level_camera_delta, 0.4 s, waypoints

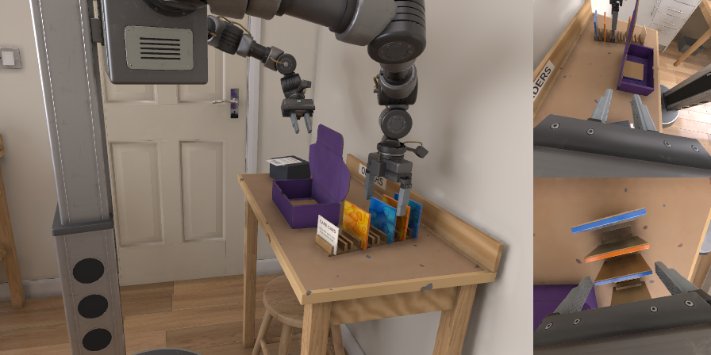R 315 359 922, 0 100 0, 43 -1 -90, 110. L 135 250 1313, 18 65 -74, -97 0 -23, 35. Base. Camera 1260, 1 31 95, 100 -4 0

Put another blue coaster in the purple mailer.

R500500501500500500481 L500500500 B500500500
